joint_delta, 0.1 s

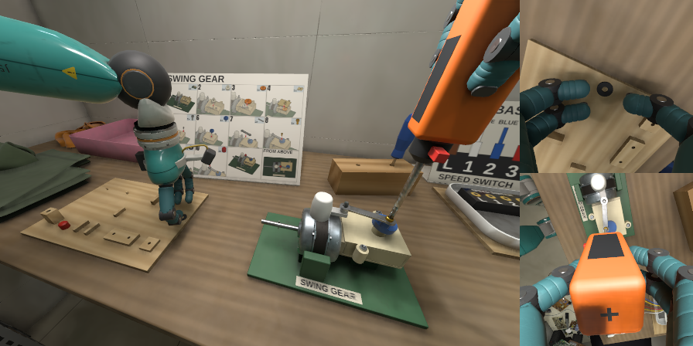R joints 92 63 -57 121 -78 98 -79, 373 -147 283, 1 1 -100, 93 -37 0, 35, tips 0 -26 144, 12 27 146, -12 27 146. L joints 71 55 -74 101 -105 77 -103, 444 194 32, 0 1 -100, -97 -25 0, 28, tips 0 23 130, 12 -22 131, -12 -22 131. Torso joints 473. Base. Head 5 32. Camera 197 9 287, 84 8 -53, 9 -100 0

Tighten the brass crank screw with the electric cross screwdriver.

R484492518499495512282485t500529488i500475491m500475491 L501500500501500500500499t500500500i500500500m500500500 B500500500 E500500
